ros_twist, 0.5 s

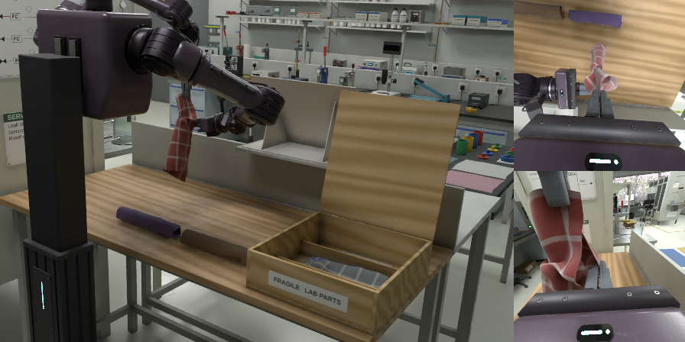R 502 67 1155, -2 98 -17, 100 2 0, 2. L 469 61 1266, -1 0 -100, -2 100 0, 2. Base. Camera -943 -1225 1544, 79 55 -28, 58 -82 4

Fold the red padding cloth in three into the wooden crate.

right_twist: {linear: {x: -0.001, y: -0.002, z: 0.000}, angular: {x: 0.00, y: 0.00, z: 0.00}}
right_gripper: {position: 0.000}
left_twist: {linear: {x: -0.001, y: -0.001, z: 0.000}, angular: {x: 0.00, y: 0.00, z: 0.00}}
left_gripper: {position: 0.016}
cmd_vel: {linear: {x: 0.000, y: 0.000}, angular: {z: 0.000}}
